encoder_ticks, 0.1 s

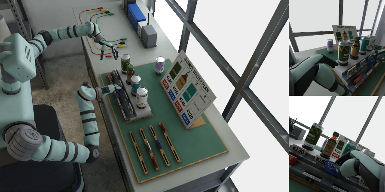R joints 60 17 -48 117 21 -108 113, 552 48 73, 51 32 -80, 86 -16 49, 0, tips 16 52 96, 18 62 107, 4 60 105. L joints 48 73 -16 93 131 -70 36, 579 273 115, -18 -68 -71, -97 26 0, 74, tips 13 5 105, 18 -80 107, 4 -84 106. Torso joints 132. Base. Camera 357 -796 1089, 25 58 -78, 93 -35 4
2730,2244,1505,3374,2287,816,3337,0,16,52,96,18,62,107,4,60,105,2589,2878,1862,3101,3538,1254,2456,74,13,5,105,18,-80,107,4,-84,106,132,0,0,2048

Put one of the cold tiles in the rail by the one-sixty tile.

2753,2187,1483,3309,2255,825,3344,0,17,57,92,18,58,107,4,57,104,2589,2878,1862,3102,3538,1255,2457,75,13,5,105,18,-84,106,4,-84,106,132,0,0,2048
